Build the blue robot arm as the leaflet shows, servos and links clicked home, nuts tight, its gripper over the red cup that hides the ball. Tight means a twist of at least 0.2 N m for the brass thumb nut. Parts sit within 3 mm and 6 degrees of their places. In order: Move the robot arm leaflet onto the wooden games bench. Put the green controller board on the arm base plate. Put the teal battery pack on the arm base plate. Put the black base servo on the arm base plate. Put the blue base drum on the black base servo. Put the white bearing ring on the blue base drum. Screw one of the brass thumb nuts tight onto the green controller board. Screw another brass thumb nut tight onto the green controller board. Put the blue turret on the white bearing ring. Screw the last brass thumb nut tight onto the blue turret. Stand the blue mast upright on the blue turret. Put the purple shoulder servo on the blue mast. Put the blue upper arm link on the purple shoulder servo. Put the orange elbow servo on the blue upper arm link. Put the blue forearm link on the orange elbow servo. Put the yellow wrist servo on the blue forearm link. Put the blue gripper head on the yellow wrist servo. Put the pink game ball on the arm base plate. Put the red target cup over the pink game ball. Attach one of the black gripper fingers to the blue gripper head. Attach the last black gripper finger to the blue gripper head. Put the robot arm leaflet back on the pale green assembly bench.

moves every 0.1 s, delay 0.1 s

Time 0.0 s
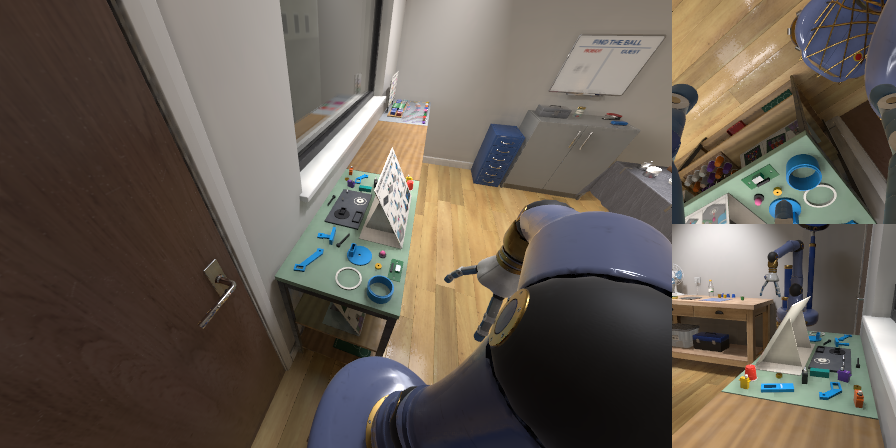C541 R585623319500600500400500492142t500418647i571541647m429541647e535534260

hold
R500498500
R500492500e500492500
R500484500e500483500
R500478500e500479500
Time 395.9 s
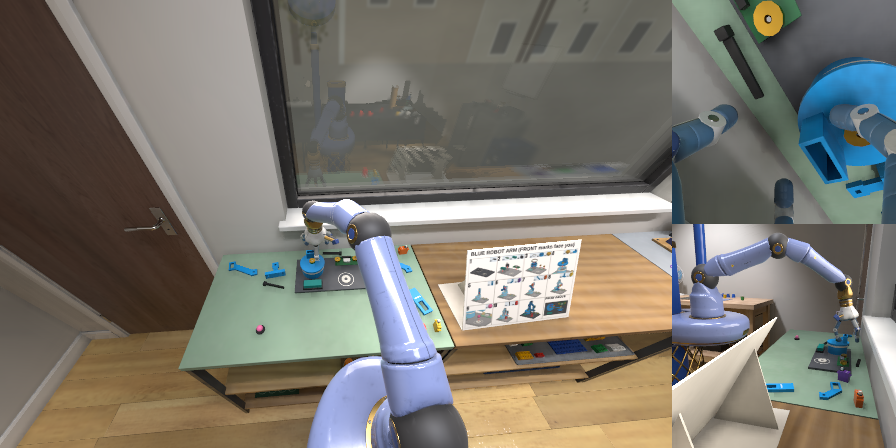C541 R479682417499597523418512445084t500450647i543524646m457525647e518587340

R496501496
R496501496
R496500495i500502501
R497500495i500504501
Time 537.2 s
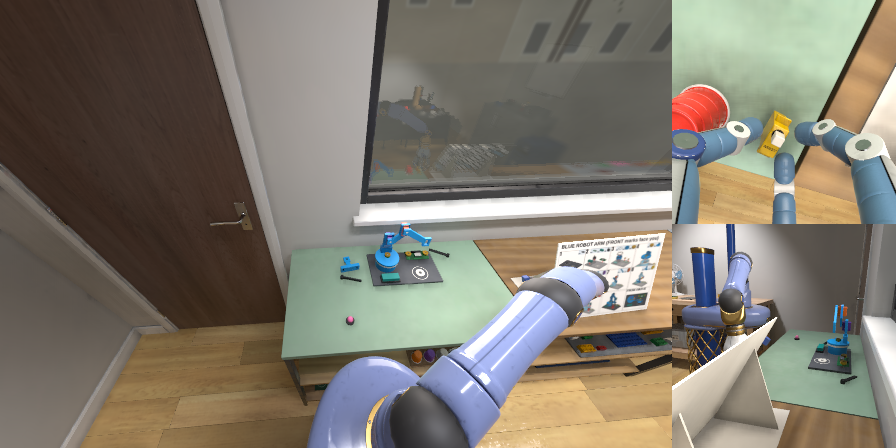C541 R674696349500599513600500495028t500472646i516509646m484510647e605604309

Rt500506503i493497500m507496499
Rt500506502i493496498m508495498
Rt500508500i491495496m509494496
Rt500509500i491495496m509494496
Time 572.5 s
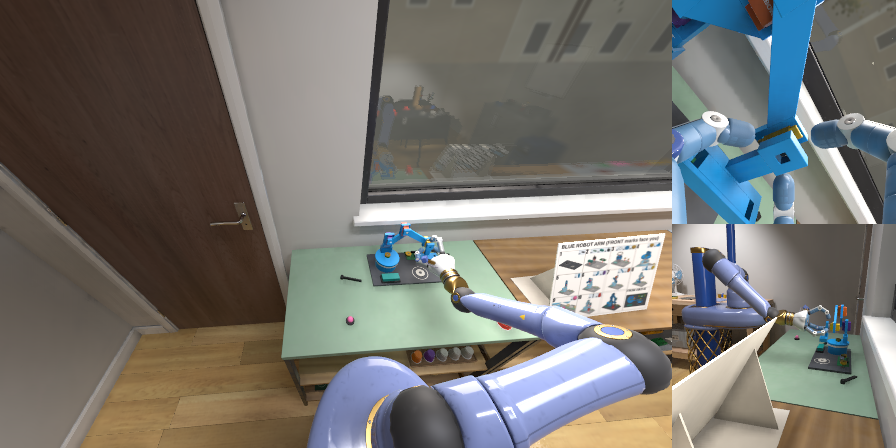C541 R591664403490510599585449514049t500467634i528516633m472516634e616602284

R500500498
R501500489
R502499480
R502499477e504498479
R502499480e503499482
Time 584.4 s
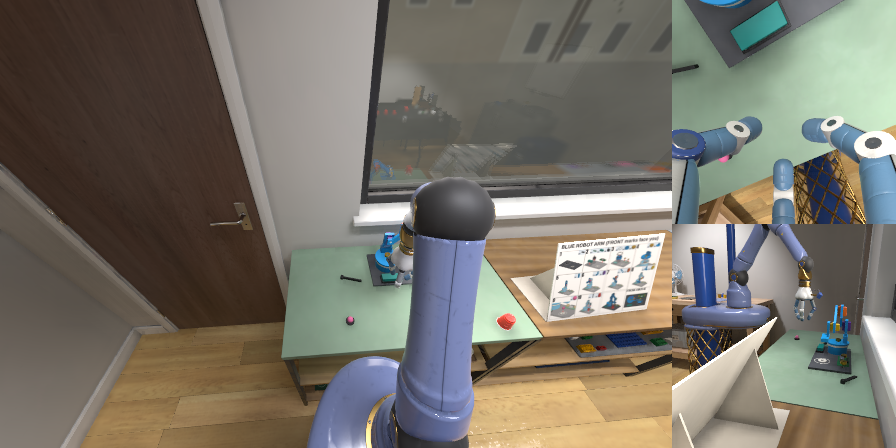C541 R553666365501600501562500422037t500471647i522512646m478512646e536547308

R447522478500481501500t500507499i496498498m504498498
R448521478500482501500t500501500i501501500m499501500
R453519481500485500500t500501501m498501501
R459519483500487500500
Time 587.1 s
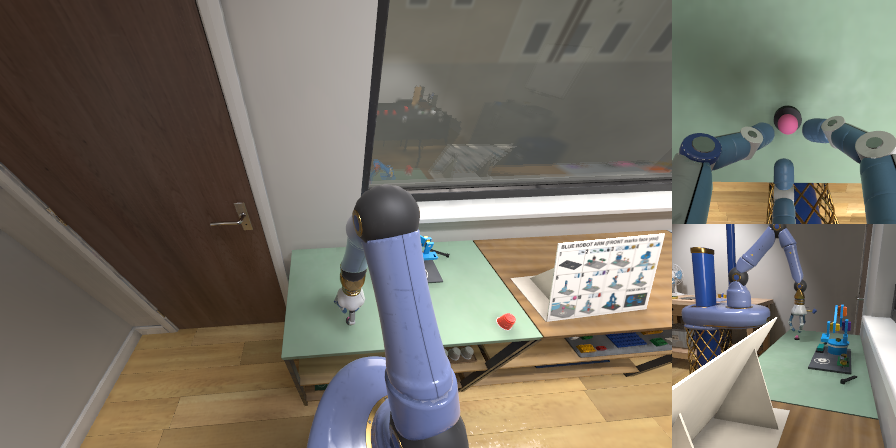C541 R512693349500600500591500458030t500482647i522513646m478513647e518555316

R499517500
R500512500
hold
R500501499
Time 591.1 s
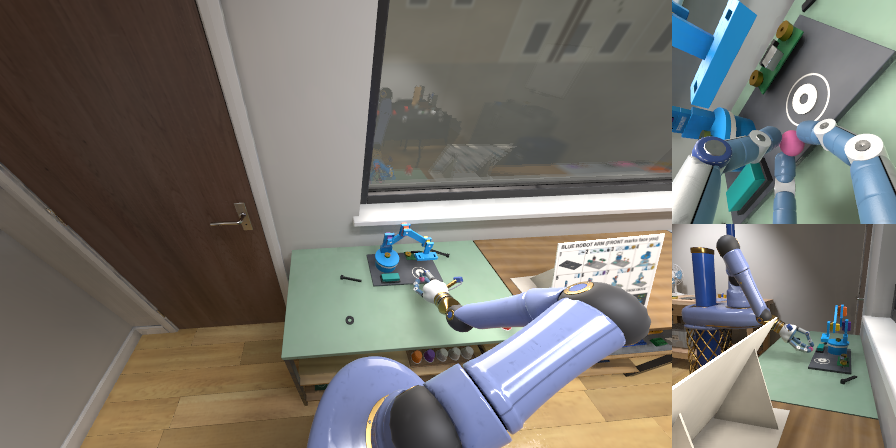C541 R589691384494546588509589454017t500489647i518510648m485510647e607588296

R511506516e514528486
R503506514e508522494
R500504509501500501500
hold
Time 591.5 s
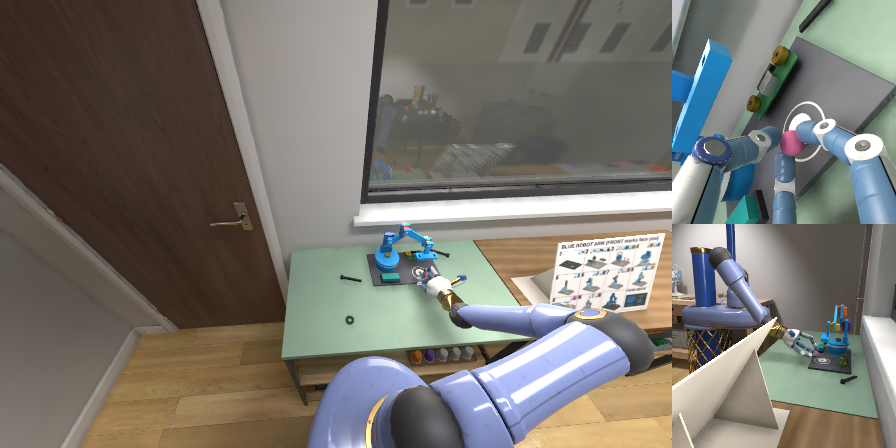C541 R593693391494541591505591459017t500489647i518510648m485510647e614600290

hold
R498502506
R497504513
R496505515499501500500
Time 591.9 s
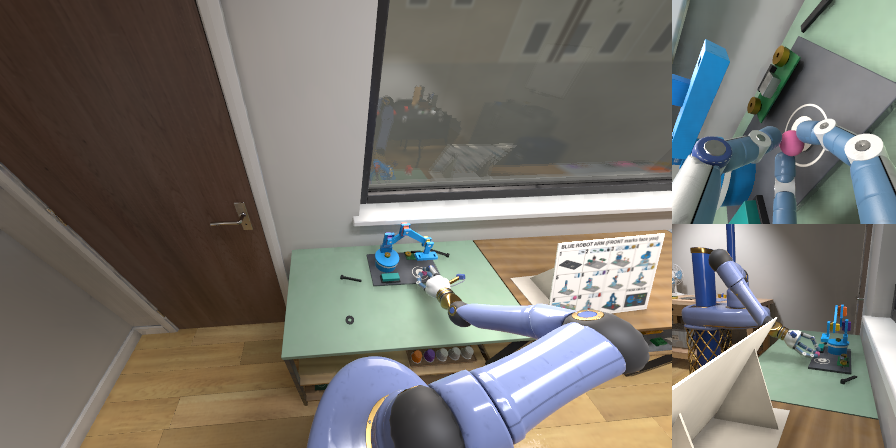C541 R592694394493541591504591459017t500489647i518510648m485510647e614603292

R497504513
R498505508
R499506503
hold
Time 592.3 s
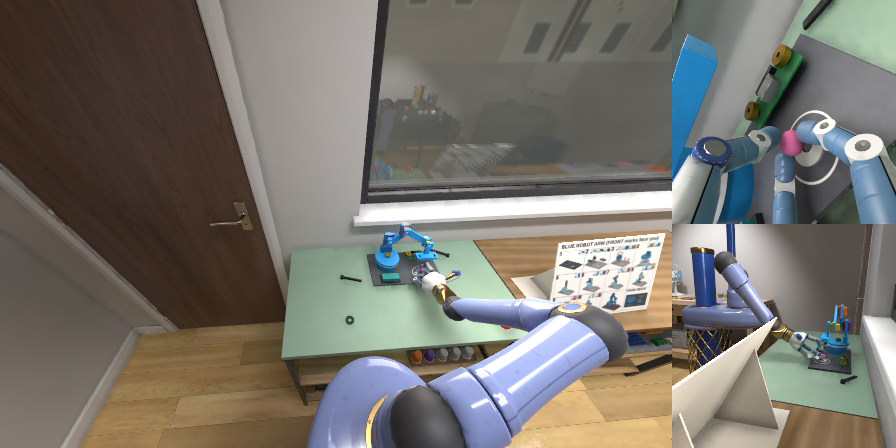C541 R591696397494542591504591459017t500489647i518510648m485510647e613604295

R500501500
hold
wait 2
R501500500500500501500
R501501500500499502500e504508493
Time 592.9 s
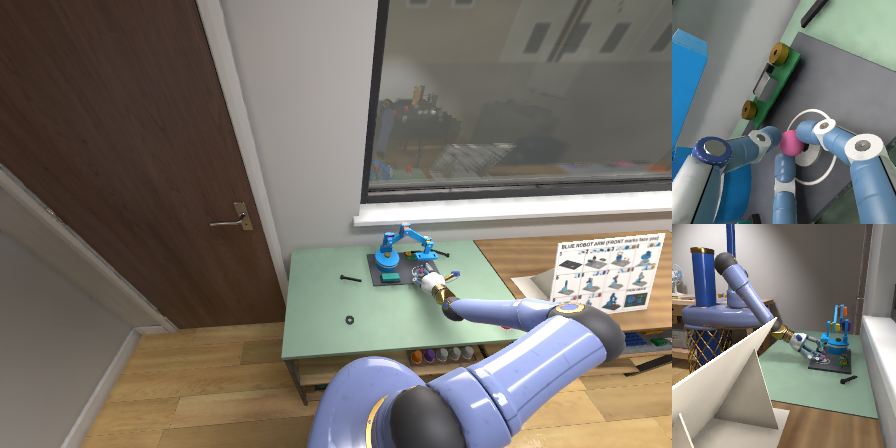C541 R591697397494542591504591459017t500489647i518510648m485510647e613605296

R501501500e505510491
R501501500e504507492
R500502500e502505497
Re501504499
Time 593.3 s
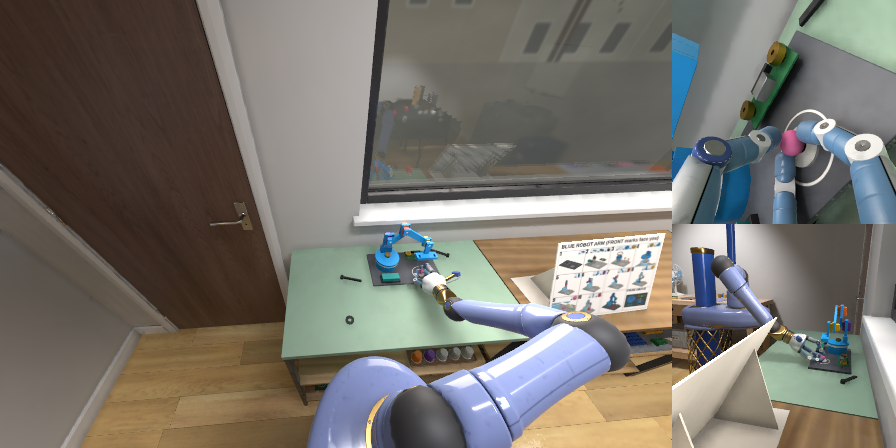C541 R592698398493542591503591458017t500489647i518510648m485510647e614608293

hold
hold
Rt500499500
hold
Rt500497499i503501500m497501500
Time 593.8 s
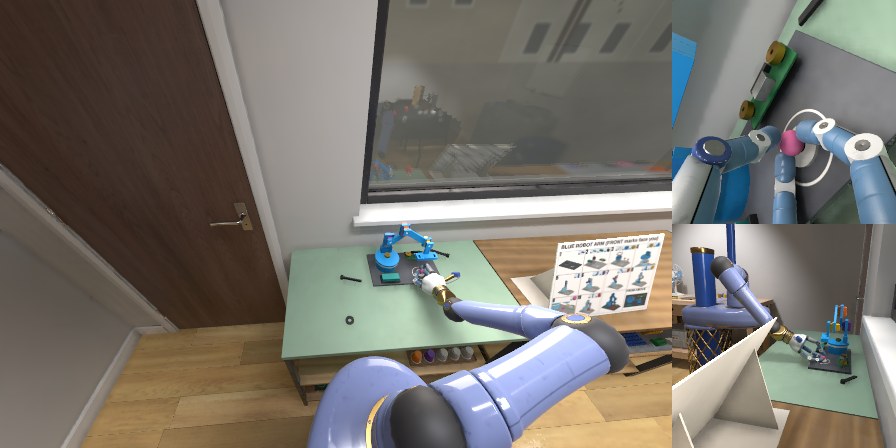C541 R592698398493542591503591459017t500488647i518510648m485510647e614609292

hold
Rt500496500i502502500m498502500
Rt500496501i502503500m498502500
Rm497502500
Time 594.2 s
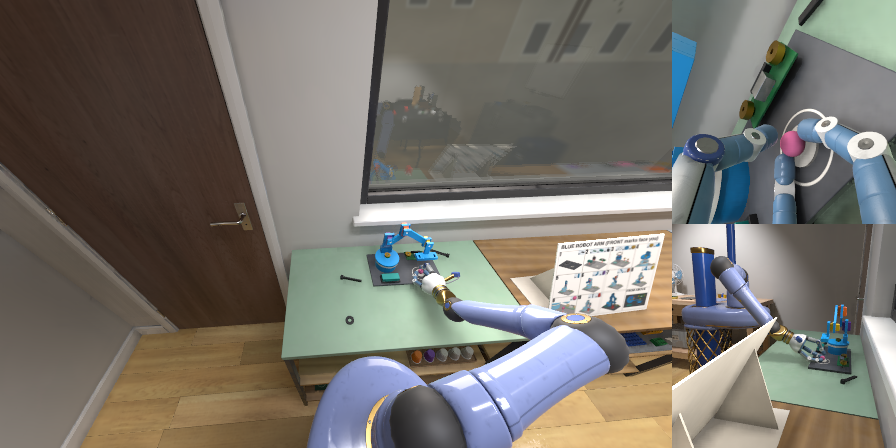C541 R592698398493542591503591459023t500485646i520510647m483511647e614609292

Ri502504499
Ri502505500m498502499
Ri503506501m498502500
Rm497503500
Rm498502501
Rm498502502
Ri501504501m500501501
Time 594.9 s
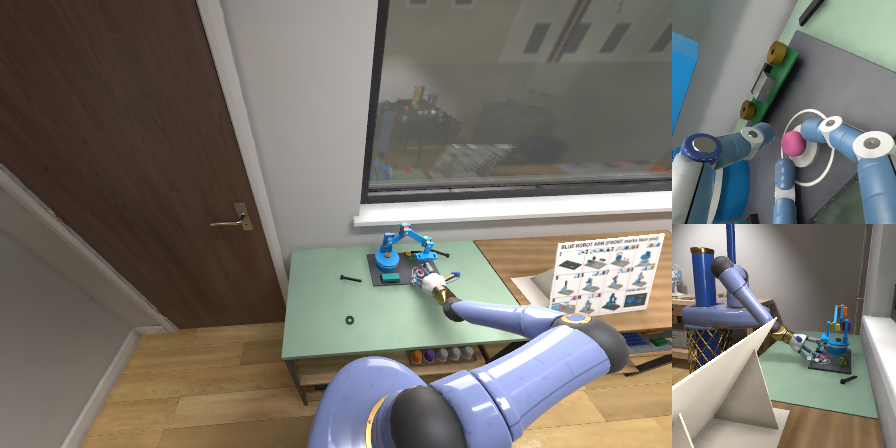C541 R592698398493541591503591459029t500483647i521512647m478514648e614609293

Rm500500501
R500500498i500503501m501499500
R501496488m502499500
R502490478i499502501m501499499
R502487475i501500501m500500499
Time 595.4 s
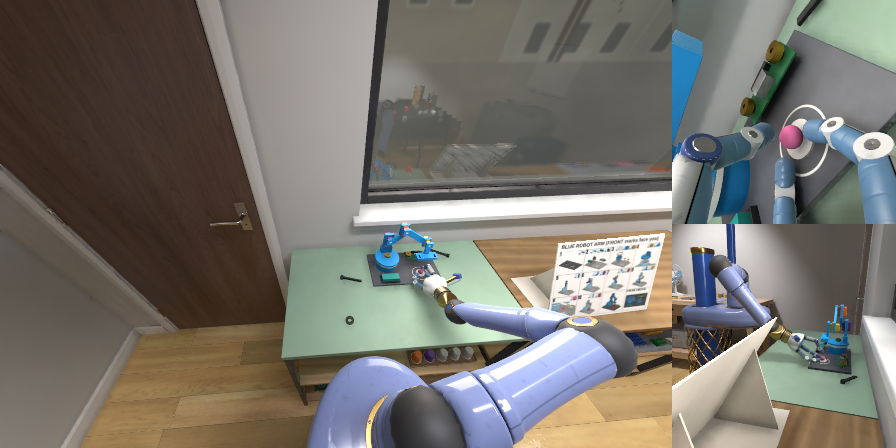C541 R592697394493542591502591458029t500483647i521514647m479513648e615608290

R499503507i501499500m499500499
Ri501499499m498500500
Ri501499499m498500500
hold
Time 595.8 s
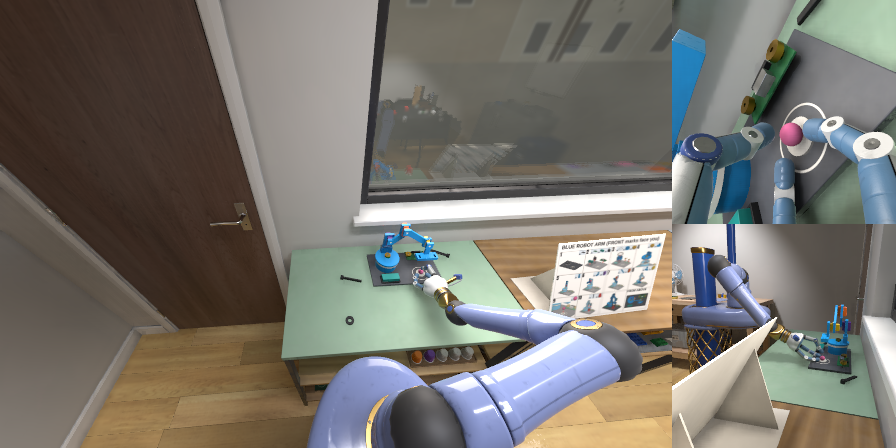C541 R592697394492542591503591458030t500482647i522514647m478513647e615608288

hold
R502493485
R503486470
R502488476500500501500e502485482
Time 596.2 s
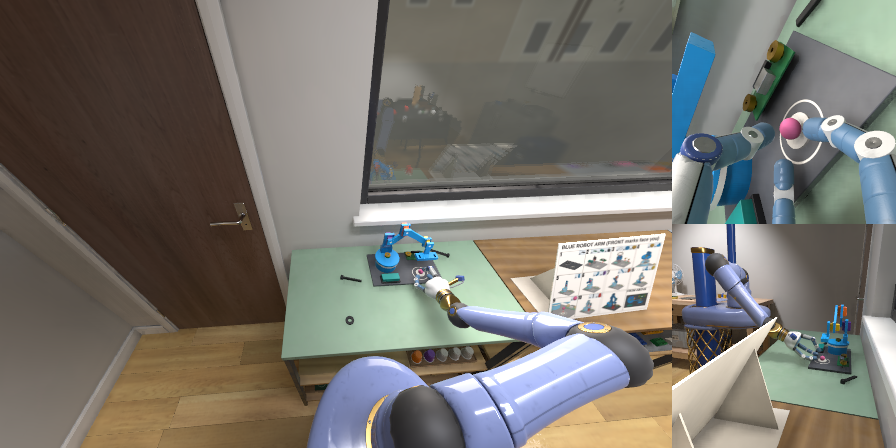C541 R593695389493542591502591458031t500482647i523513647m477513647e616606287

Re500494495
hold
R500500500500500500500
hold
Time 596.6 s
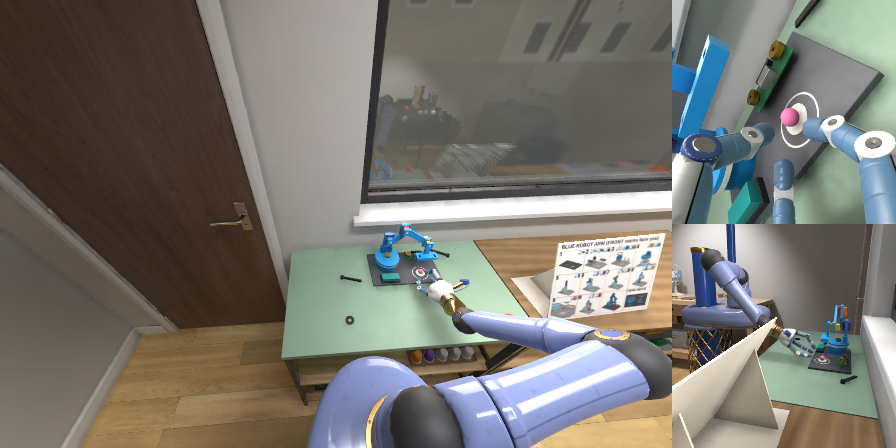C541 R593693386492542591502591458031t500482647i523513647m477513647e616603282

R501499499500500499500i497498500m503498500
R506497490500500497500i495497500m505497500
R513495478500499493500i495497500m505497500
R523496469501499486500
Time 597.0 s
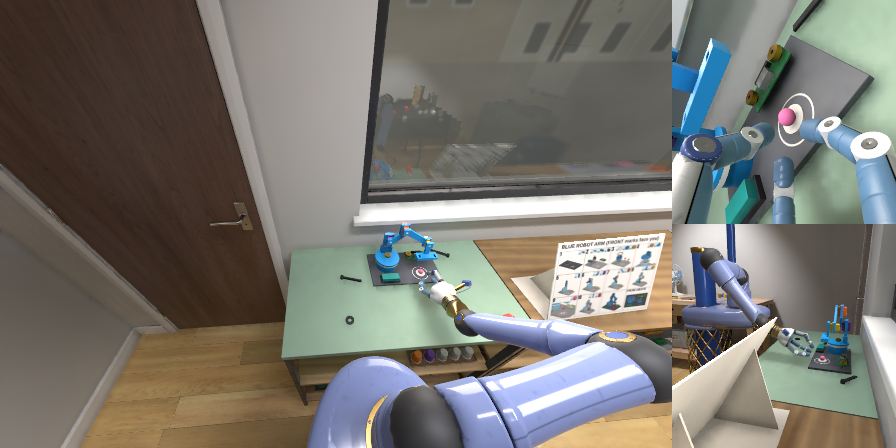C541 R595692382494542591505591458026t500482647i520511647m480511647e616601281

R532498464501498479500t500503499i495497498m505497498
R538499462500497473500t500499500i498499500m502499500
R539499462499497469500t500499500
R539500463497497468500
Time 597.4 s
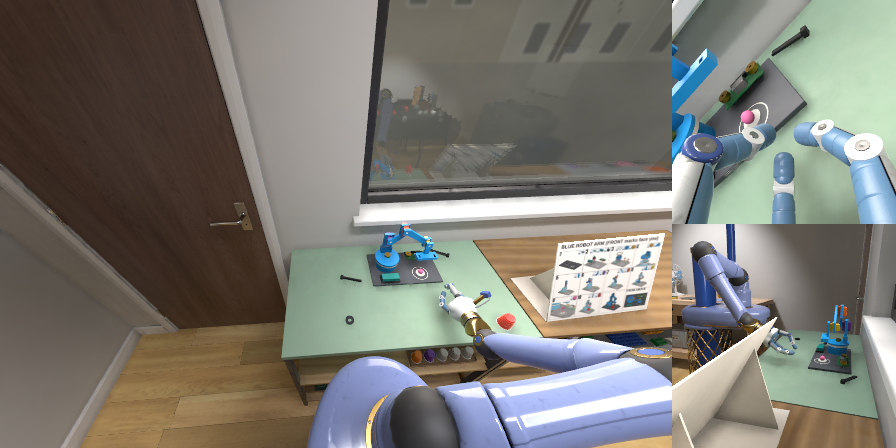C541 R609691367505542591537584460020t500483647i516509646m484509646e616595272

R538500464496497468500
R537500464495497467500
R537499464494498467500
R538500464493498469500
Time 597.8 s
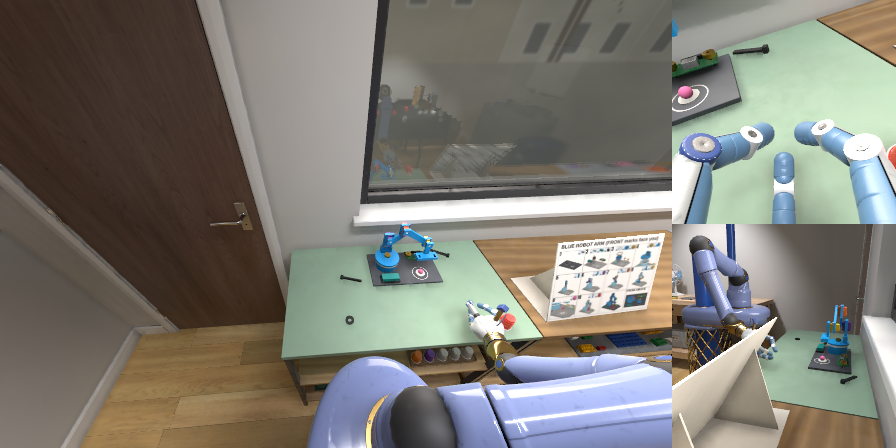C541 R627691350521541589574553458021t500482647i516509647m484509647e614589268

R539500464493498471500
R536500467493499475500
R533500471493500480500
R529502479495500485500
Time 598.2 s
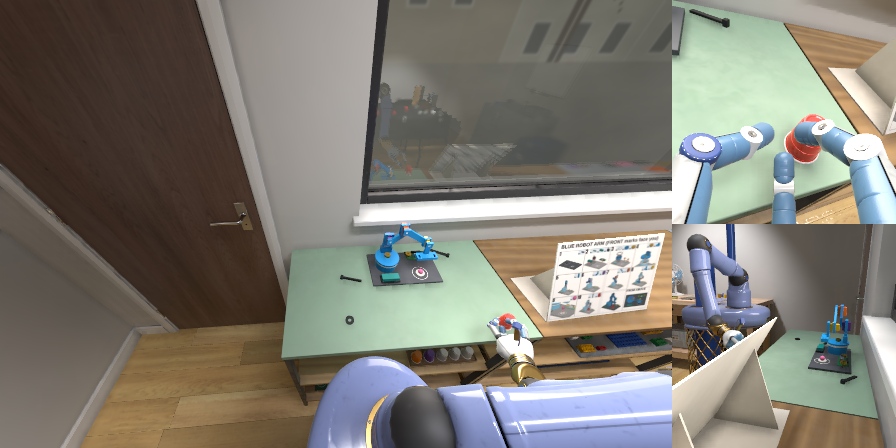C541 R643691335535538586589514457021t500482647i516509647m484509647e614587265

R525503487496500489500
R518505498497500494500
R510505507499500498500
R504503507
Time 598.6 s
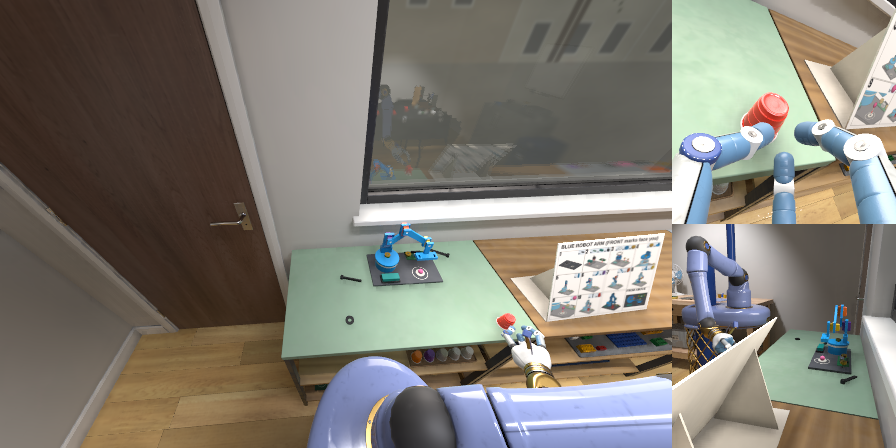C541 R653692332539538584591500458021t500482647i516509647m484509647e615589264

hold
hold
Rt500497499m499500500
Rt500496500
Rt500495500
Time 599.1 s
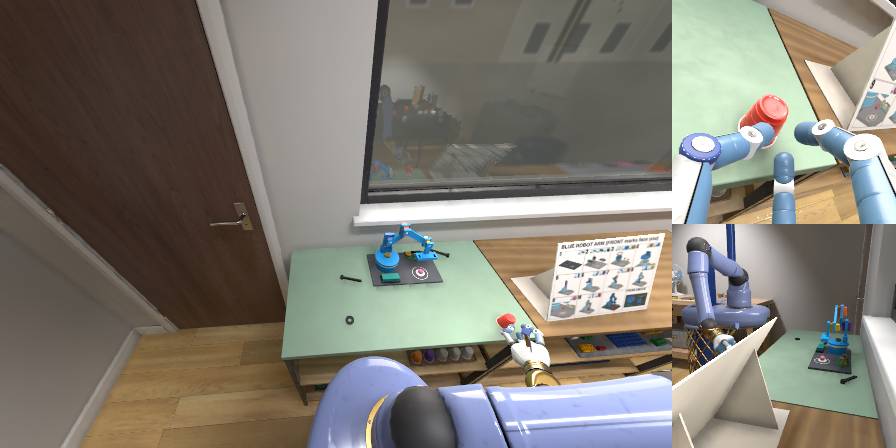C541 R653693333539537584591500457021t500481646i516509647m484509647e615590265

Rt500494501
Rt500494501
Rt500494501
Rt500494501
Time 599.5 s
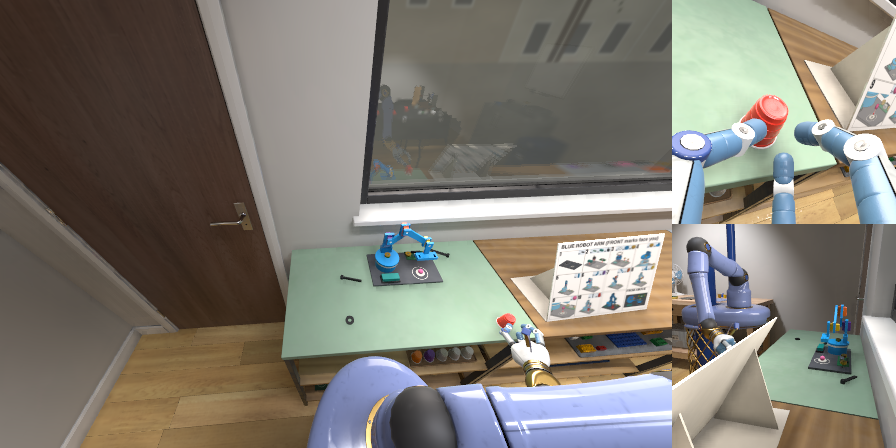C541 R653693333540537584590500457026t500474647i516509647m483509647e615590265

Rt500494501
Rt500494500
Rt500495500
Rt500495500
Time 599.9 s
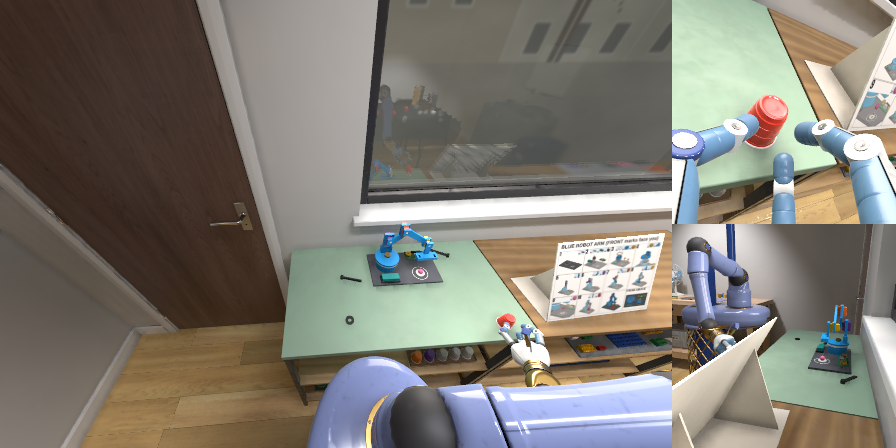C541 R653693333540537584590500457031t500467648i516509647m483509647e615590265

Rt500494500
Rt500494500
Rt500494500
Rt500494500
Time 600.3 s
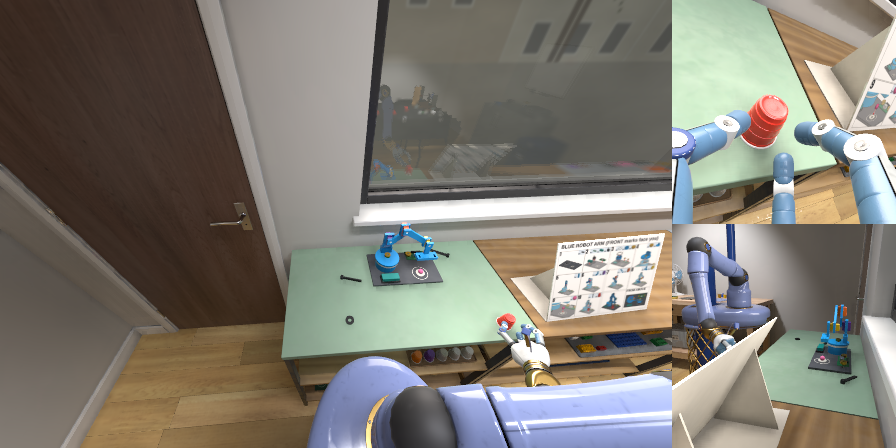C541 R653693333540537584590500457036t500460648i516509647m483509647e615590265

Rt500494500
Rt500495499
Rt500495499
Rt500495499
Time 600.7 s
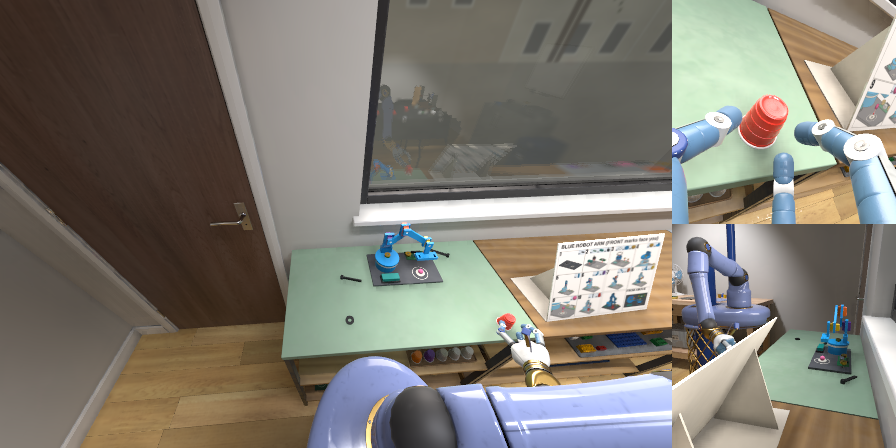C541 R653693333540537584590500457041t500453648i516509647m483509647e615590265

hold
hold
hold
R505505507
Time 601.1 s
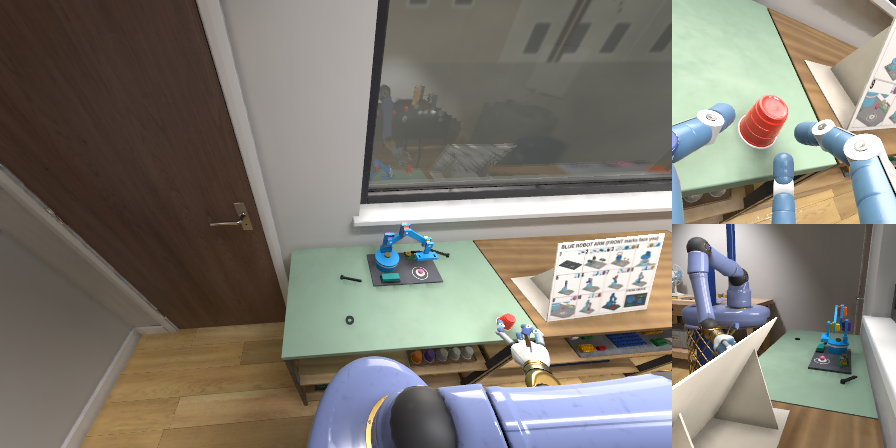C541 R653693333540537584590500457044t500448647i516509647m483509647e615590265

R509509514
R510509516
R508508514
R506506512
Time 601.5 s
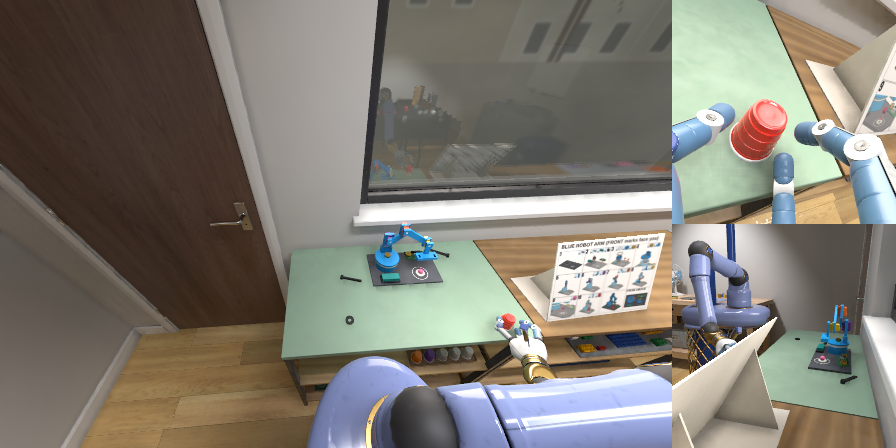C541 R657696338539537584591500458044t500448647i516509647m483509647e616594268

R504504509
hold
R500500501
R500500500
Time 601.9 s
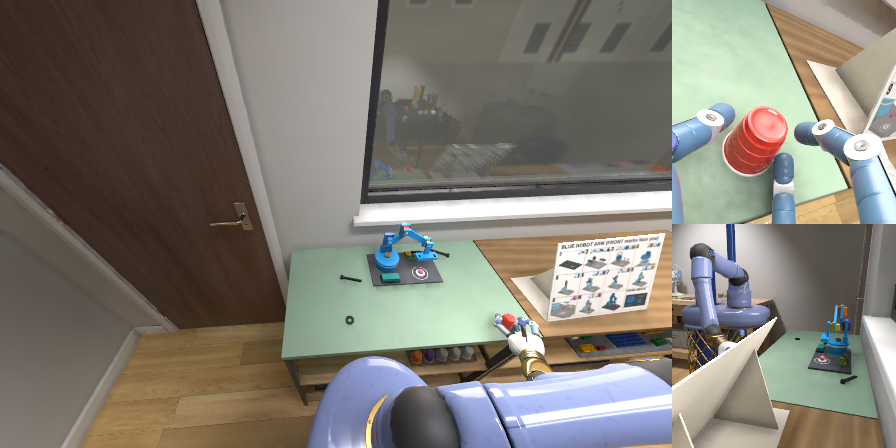C541 R658697341539537584591500457044t500448647i516509647m483509647e617597270

hold
Rt500509499i497499500m503499500
Rt500508500i496498500
Rt500507500i496498499m504498499
Rt500506501i496497499m504498499
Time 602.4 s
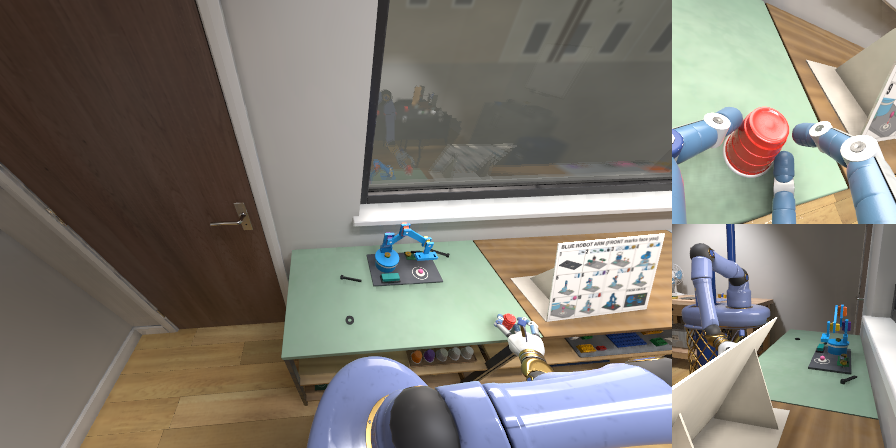C541 R658698341540537584590500457036t500455646i514508647m485509647e617597270

Rt500506500i496497498m504497499
Rt500506500i496497498
Rt500507500i495497498
hold
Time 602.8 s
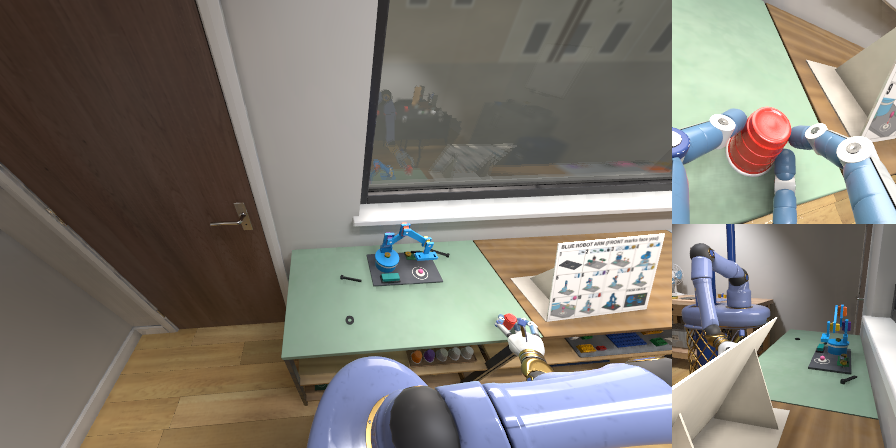C541 R658698341540537584590500457030t500458647i510506646m488508647e617597270

Ri497497499
Ri498497499
Ri499497499m501497499
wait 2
R496490503
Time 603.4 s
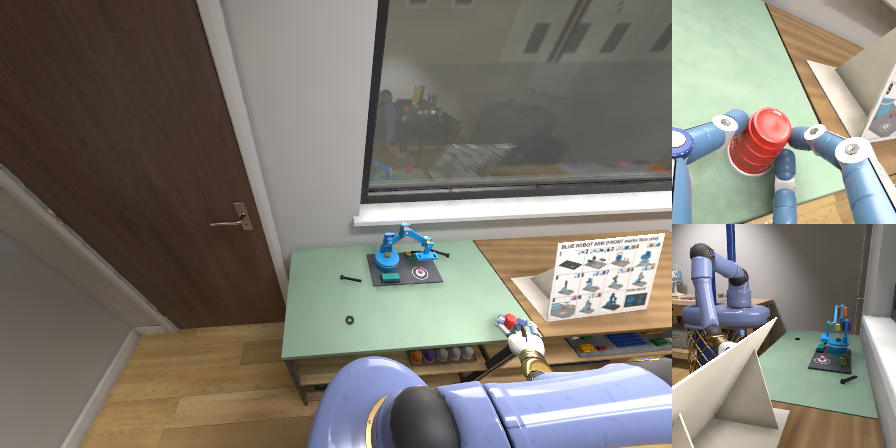C541 R658698341540537584590500457029t500459648i510506646m487508647e617597270

R490482507500498500500
R477483514500495500500
R466489522499493500500
R460493526499491500500
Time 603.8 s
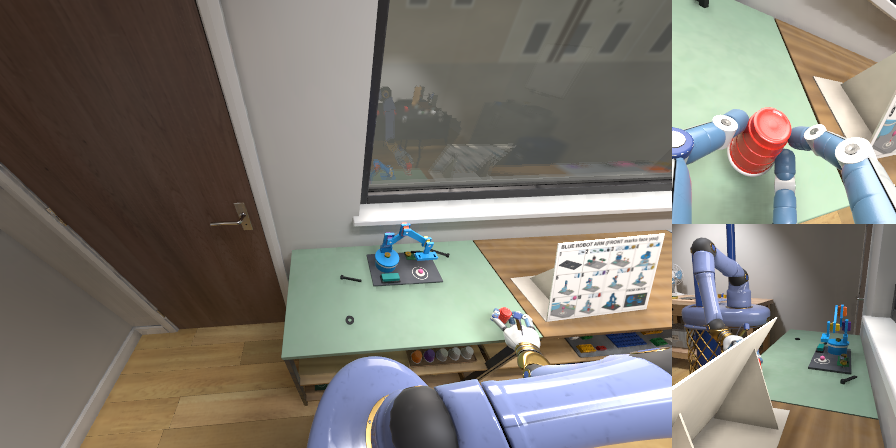C541 R651692346536538585592500461029t500459648i510506646m487508647e615591271

R457496528500489500500
R456497528500487500500
R457497527499487501500
R457497527499487501500
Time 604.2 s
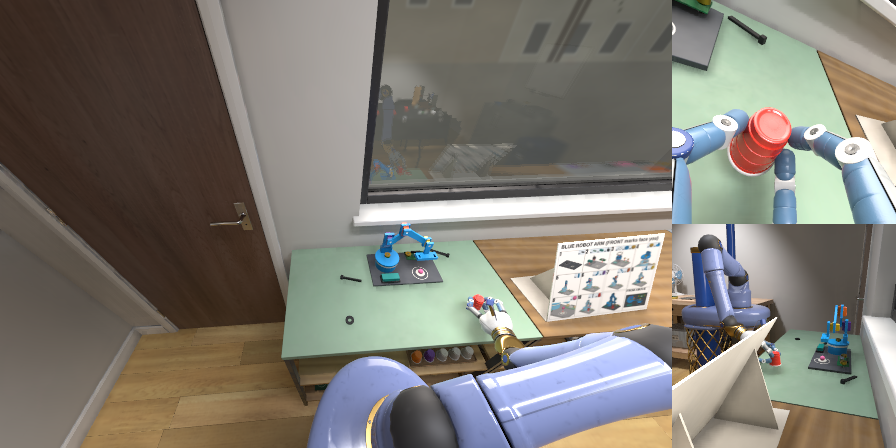C541 R632690358521539590597499477029t500459648i510506646m487508647e613588278

R457497528500487500500
R457498528501487500500
R458498527501488500500
R462498526500490500500
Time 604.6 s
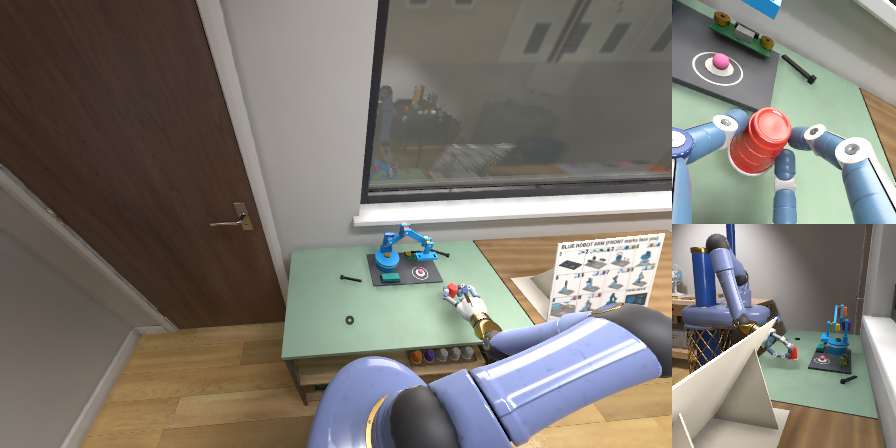C541 R613689370504539592600500496029t500459648i510506646m487508647e611587286

R467498525500492500500
R474498522500494501500
R480498520500495501500
R489499518
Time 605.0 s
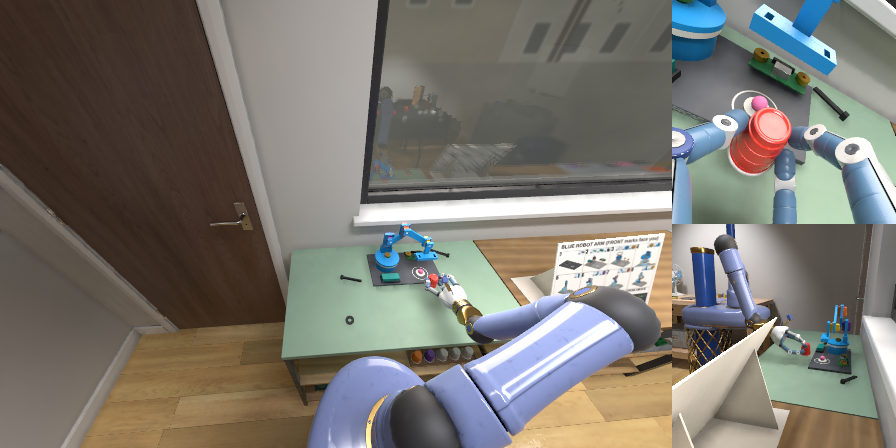C541 R599688380494539592600500507029t500459648i510506646m487508647e608588294

R496499515
R499500508
hold
hold
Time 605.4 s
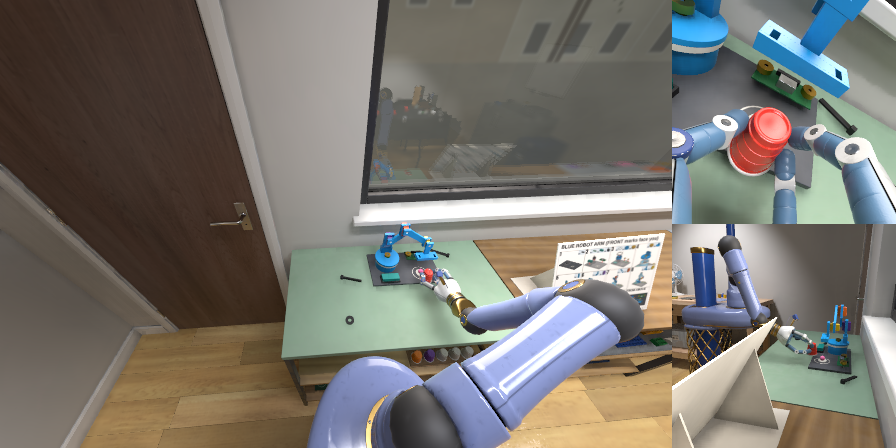C541 R597688385492538592600500508029t500459648i510506646m487508647e607589297

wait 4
R501499500
hold
hold
hold
R499500508
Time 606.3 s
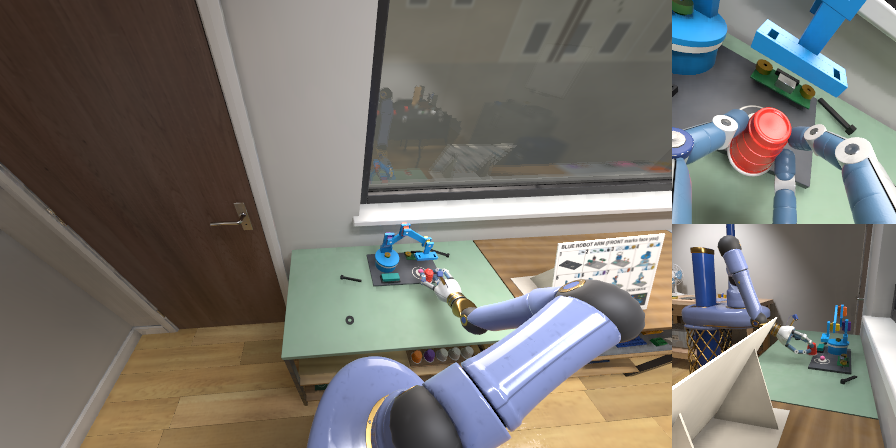C541 R597688385492539592600500508029t500459648i510506646m487508647e607589297

R498500516
R498501519499500499500
R498502518
R498506516
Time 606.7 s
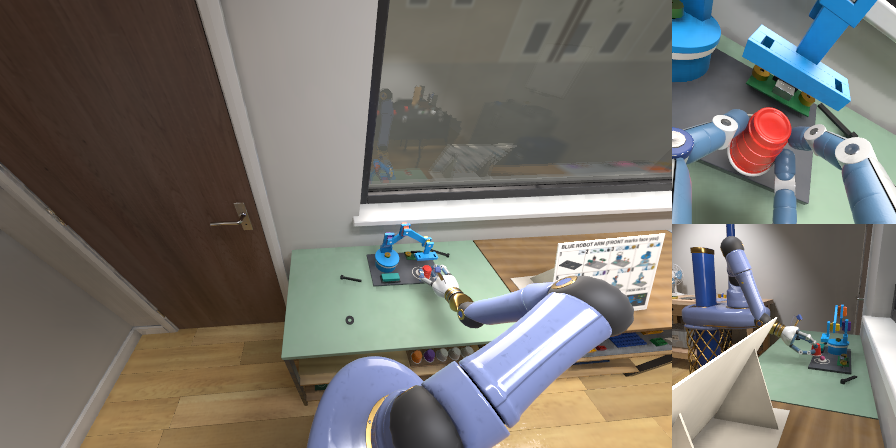C541 R597688391492539592600500508029t500459648i510506646m487508647e606589300

R499510514
R499511509
R499510505
hold
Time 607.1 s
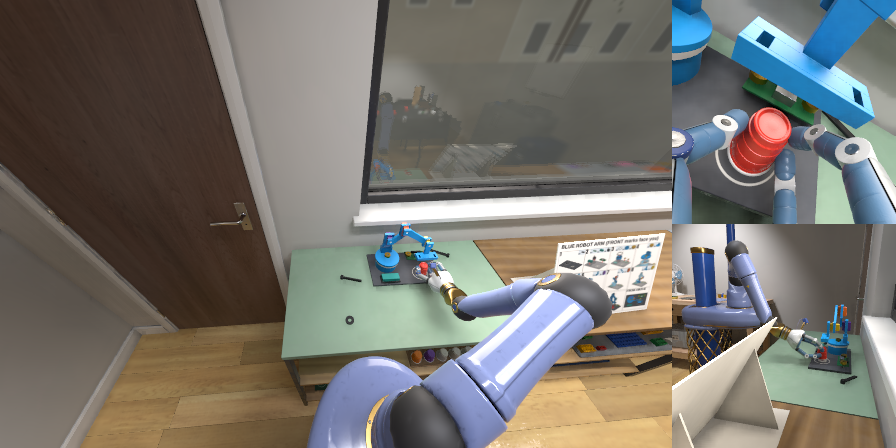C541 R596692397492539592600499509029t500459648i510506646m487508647e605594305

R500502500
hold
hold
R500499500499500500500
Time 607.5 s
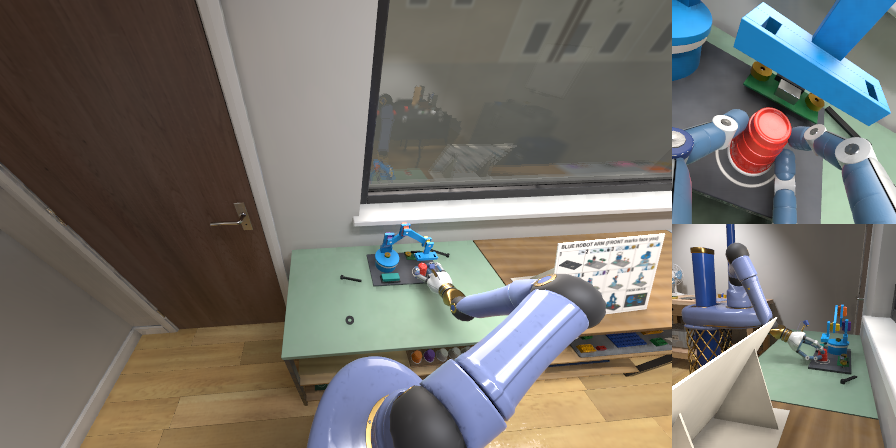C541 R596694397492539592600499508029t500459648i510506646m487508647e605596305

R500500500
R500501501499500501500
hold
R500501500
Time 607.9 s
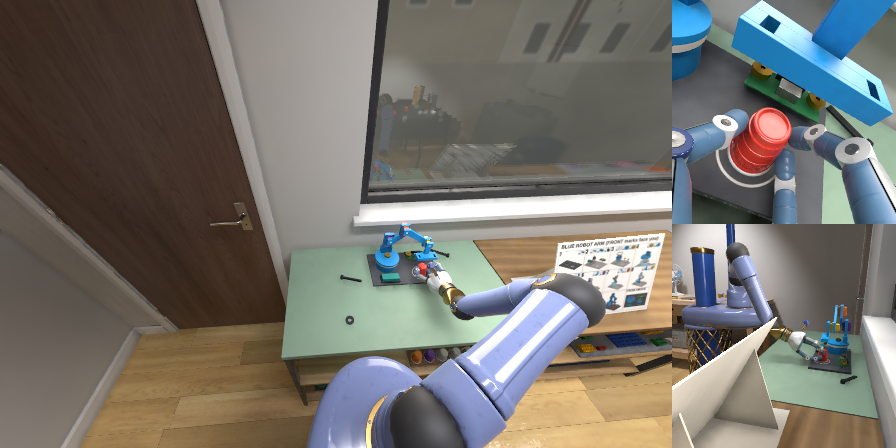C541 R596694398492541591600500508029t500459648i510506646m487508647e605595305

hold
R500501500
hold
hold
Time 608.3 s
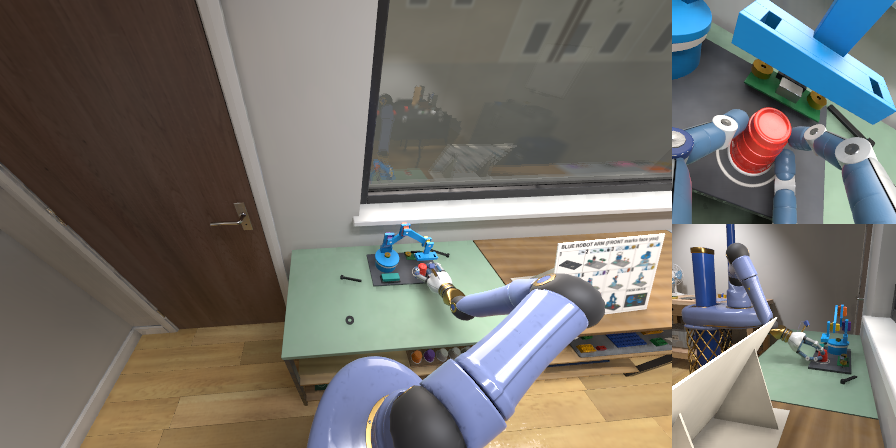C541 R596695398492541591600500508029t500459648i510506646m487508647e605596306

hold
Rt500493500i503501500m497501500
R500500500t500492500
Rt500492500
Ri502502500m498502500
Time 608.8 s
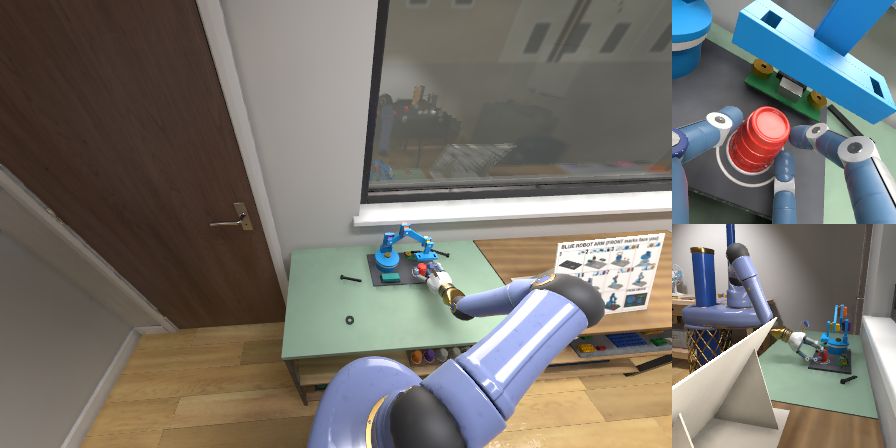C541 R596695398492541591600500508036t500453648i512507646m485509647e605596306

Rt500501499i503502500m497501500
Rt500503499
Rt500504499i503501500m497501500
Ri503501500
Ri503502500
Ri504502501m499501500
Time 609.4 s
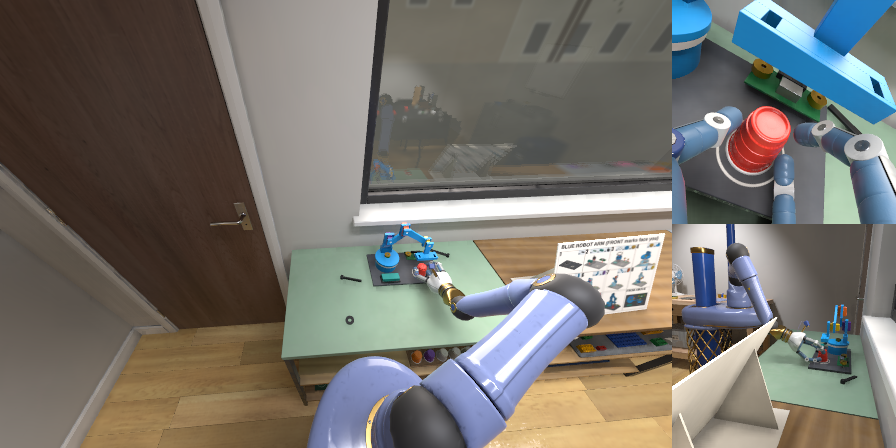C541 R596695398492541591600500508041t500454647i516509646m482511647e605596306

hold
hold
R501495488
R502489477
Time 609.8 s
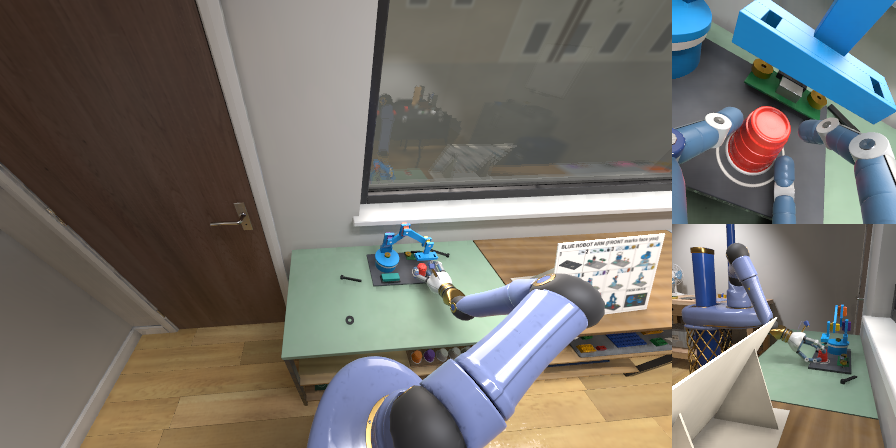C541 R596694397492541591600500508044t500455647i519511647m481511647e605596305

R502487474
R502489477e500484488
R501494486500500500500
R500498495
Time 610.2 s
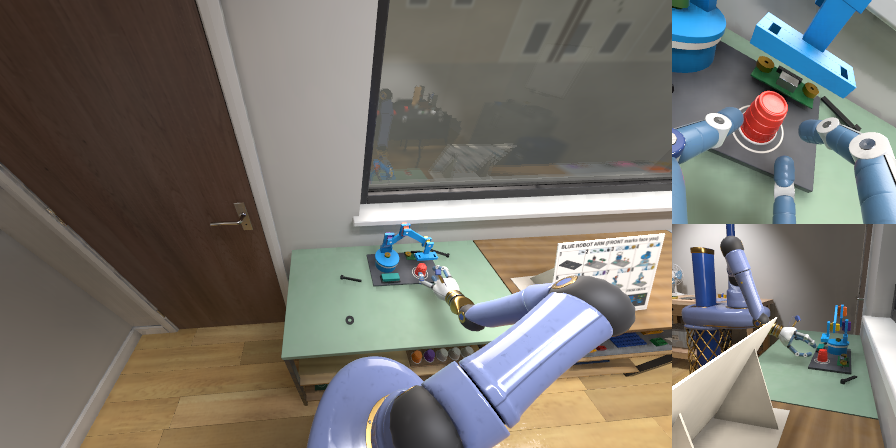C541 R597689386493541591600500508044t500455647i519511647m481512647e606589300

hold
hold
R490497496498499497500t500503500i497498500m503498500
R478494493495497493500t500509500i495497500m505497500
R463493497491493487500t500512500i495497500m505497500
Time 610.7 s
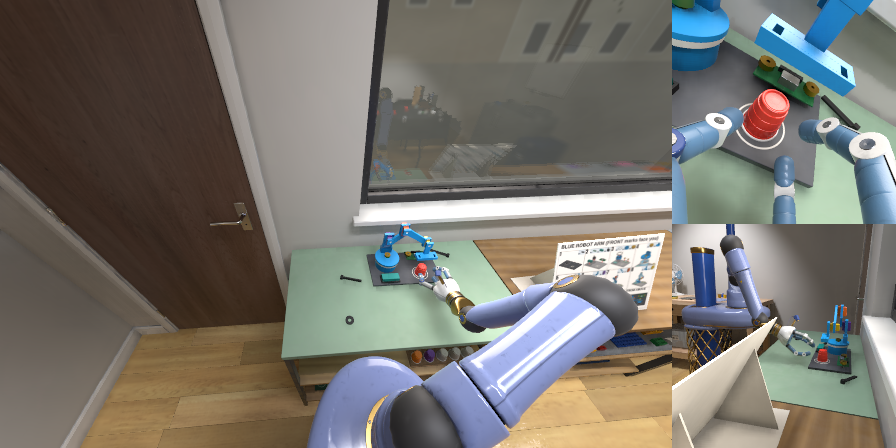C541 R594688385493543590600497509041t500456647i518510647m482511647e603584301

R450495504486489482500t500512500i495497500m505497500
R443496508482486478500t500513500
R441496509480483476500t500513500
R445497508480481477500t500513499m501499499
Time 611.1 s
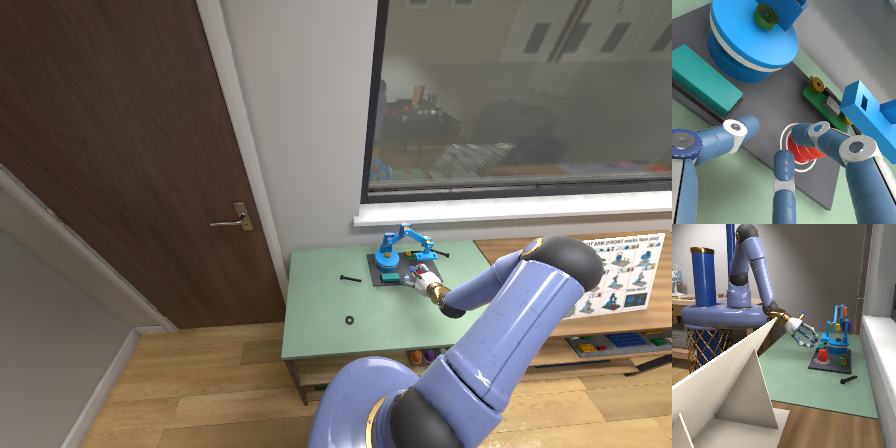C541 R573687386493563578592474530022t500473647i513507647m487508647e580568315

R446496508480478478500t500505500i498499499m502499499
R447495509479477480500t500502498i494497497m506497497
R448495509479476482500t500502500i500501500m499500500
R448496509479475484500t500504501i502501501m498501501
